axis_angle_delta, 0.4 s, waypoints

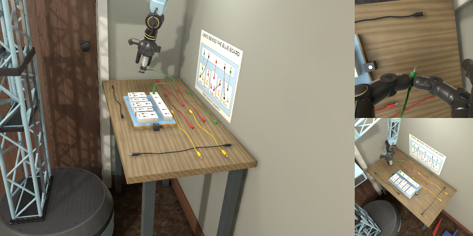R 475 193 125, -17 21 -96, 17 97 18, 2, tips 0 -16 160, 30 94 176, 0 9 159, -30 96 176. Camera 265 -1342 616, 24 86 -44, 97 -23 8

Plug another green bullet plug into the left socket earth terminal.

position: -1.0 -5.8 1.9; rotation: -0.07 -0.73 0.68 32.9; gripper: 0.0; thumb: 0.0 1.8 -1.3; index: 0.0 0.0 0.0; middle: 0.0 -2.0 -1.2; ring: 0.0 -0.1 0.0
